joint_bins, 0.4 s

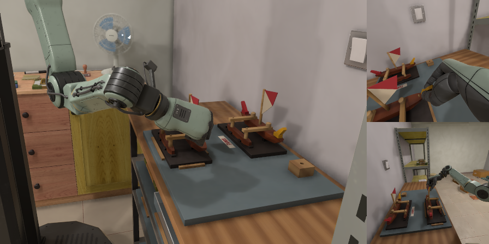R joints 60 20 90 52 -90 -6, 521 -347 965, 32 62 -72, 88 -48 -2, 0, tips 20 42 148, 22 68 150, 8 54 76, -14 51 68. Torso joints 690. Camera 337 -1093 1293, 17 92 -36, 98 -17 3

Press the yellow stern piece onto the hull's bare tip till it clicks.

119 155 84 140 100 88 0 128 128 128 128 128 128 128 128 128 128 128 128 128
